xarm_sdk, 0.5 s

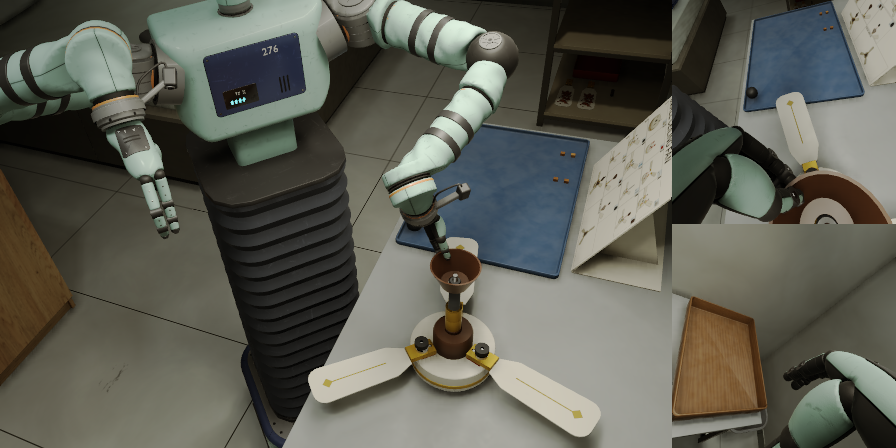R 471 -240 1410, 0 0 -100, 100 0 0, 81, tips 13 -10 103, 18 89 104, 3 90 105. L 443 208 1083, 50 18 -85, 86 -26 45, 0, tips 13 -33 104, 16 -44 104, 4 -42 105. Base. Camera 1168 -222 1938, -71 22 -67, 38 92 -10
right.set_servo_cartesian([470.7, -239.9, 1410.4, 179.9, 0.0, 90.0])
right.set_gripper_position(850)
right.move_thumb(12.6, -10.4, 103.3)
right.move_index(17.8, 89.0, 104.3)
right.move_middle(3.4, 89.6, 105.3)
left.set_servo_cartesian([442.8, 208.0, 1083.1, 152.0, -16.4, 81.9])
left.set_gripper_position(0)
left.move_thumb(12.6, -33.2, 104.1)
left.move_index(16.3, -43.7, 104.3)
left.move_middle(4.0, -42.4, 104.9)
base.move(0.0, 0.0, 0.0)

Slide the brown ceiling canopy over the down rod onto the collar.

right.set_servo_cartesian([470.7, -240.0, 1410.4, 179.9, 0.1, 90.0])
left.set_servo_cartesian([441.7, 209.9, 1067.5, 152.0, -16.4, 81.9])
left.move_thumb(11.6, -52.3, 96.1)
left.move_index(17.2, -33.6, 100.2)
left.move_middle(4.0, -34.4, 100.9)
base.move(0.1, -0.1, 0.0)
